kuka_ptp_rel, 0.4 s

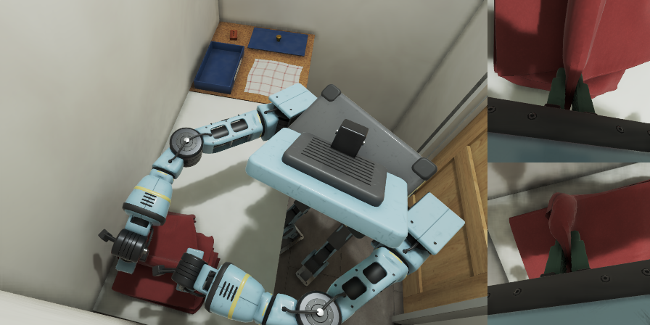R joints 127 18 -105 55 -94 84 -94, 696 -226 90, 15 -25 -96, -76 -65 5, 8. L joints 124 1 -96 64 105 -72 12, 572 -84 92, -1 -27 -96, -75 -63 19, 10. Torso joints 360. Base. Camera 568 178 1059, -32 -42 -85, -80 60 0

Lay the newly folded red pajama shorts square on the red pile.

R: PTP_REL {A1 -1.96, A2 -3.34, A3 0.28, A4 -5.61, A5 -0.15, A6 -1.72, A7 -1.33}
R: GRIP(5.1)
L: PTP_REL {A1 -0.81, A2 0.49, A3 -1.03, A4 -0.54, A5 -1.89, A6 0.74, A7 -1.09}
L: GRIP(6.3)
